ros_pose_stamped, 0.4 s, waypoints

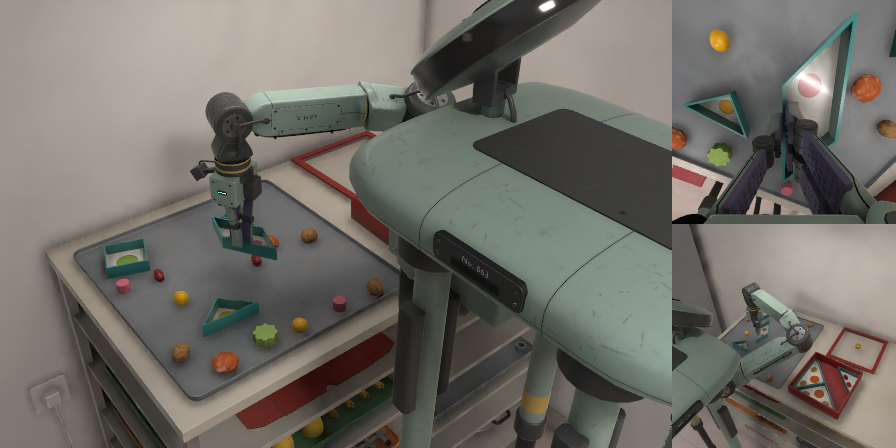R 617 131 118, 1 1 -100, 51 -86 0, 2. Base. Camera -371 615 868, 68 -49 -55, -59 -81 -1
pose: {position: {x: 0.6167, y: 0.1305, z: 0.1178}, orientation: {x: -0.964, y: -0.267, z: -0.008, w: 0.004}}
gripper: {position: 0.0024}
base: {forward: 0.0000, left: 0.0000, turn_left: 0.000}

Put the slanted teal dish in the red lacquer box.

pose: {position: {x: 0.6160, y: -0.0262, z: 0.1292}, orientation: {x: -0.897, y: -0.441, z: -0.001, w: 0.001}}
gripper: {position: 0.0000}
base: {forward: -0.0001, left: -0.0001, turn_left: 0.000}
